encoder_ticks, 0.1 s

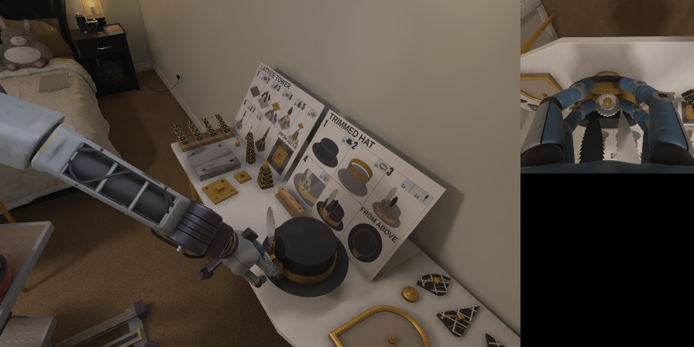R joints 9 37 93 40 28 -157, 1021 -41 120, 48 22 -85, -43 90 -1, 35, tips 18 -26 147, 18 25 147, -18 26 147, -18 -26 147. Torso joints 334. Base. Camera 989 -468 764, 5 76 -65, 100 -8 -1
2154,2473,3108,2501,2362,264,35,18,-26,147,18,25,147,-18,26,147,-18,-26,147,334,0,0,2048

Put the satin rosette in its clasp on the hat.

2154,2474,3110,2504,2360,261,35,18,-26,147,18,26,147,-18,15,144,-18,-15,144,334,0,0,2048
